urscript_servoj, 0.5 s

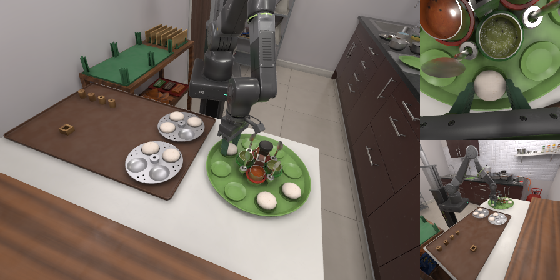R joints -14 49 92 0 39 143, 539 57 26, 0 0 -100, 78 -63 0, 53. Torso joints 423. Base. Camera 1092 -43 552, -74 4 -67, -4 99 10
servoj([-0.2506, 0.8586, 1.6105, 0.0071, 0.6740, 2.4924])
rq_move(132)
set_torso([0.423])
set_base([0.000, 0.000, 0.0000])

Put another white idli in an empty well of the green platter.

servoj([-0.2507, 0.8599, 1.6101, 0.0076, 0.6741, 2.5007])
rq_move(102)
